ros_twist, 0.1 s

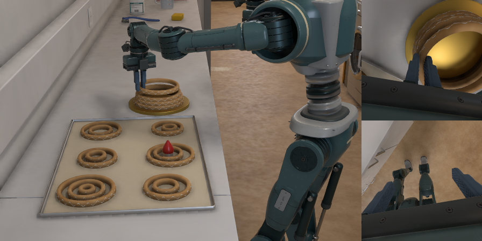R 314 -161 222, 0 0 -100, 0 -100 0, 110. L 605 162 81, 0 1 -100, -49 -87 -1, 11. Base. Camera -583 1612 689, 53 -76 -37, -82 -57 -1

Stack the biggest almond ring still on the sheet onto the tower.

right_twist: {linear: {x: 0.000, y: 0.000, z: 0.000}, angular: {x: 0.00, y: 0.00, z: 0.00}}
right_gripper: {position: 0.110}
left_twist: {linear: {x: 0.001, y: -0.003, z: -0.012}, angular: {x: 0.00, y: 0.00, z: 0.00}}
left_gripper: {position: 0.008}
cmd_vel: {linear: {x: 0.000, y: 0.000}, angular: {z: 0.00}}
